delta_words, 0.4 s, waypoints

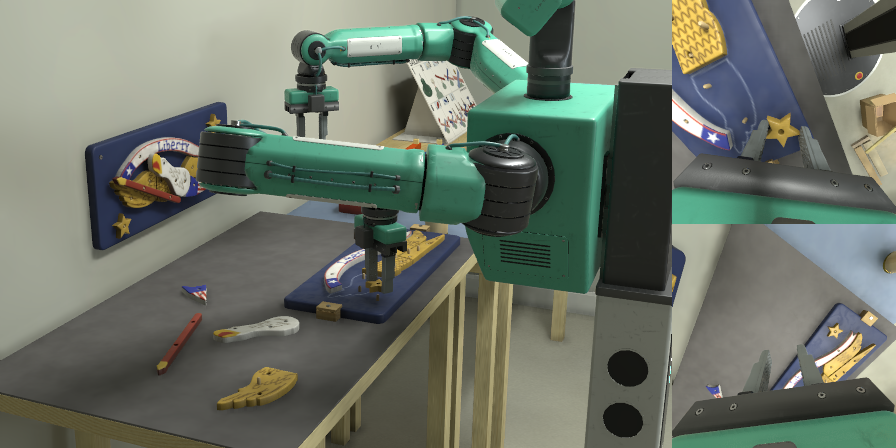R -54 485 2091, 0 100 0, 95 0 32, 36. L 79 660 1696, 0 100 0, 51 0 -86, 42. Base. Camera 715, 0 31 95, 100 0 0

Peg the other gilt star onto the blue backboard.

R right 1 away 1 L down 4 tipaway 0 close 10 B500500500
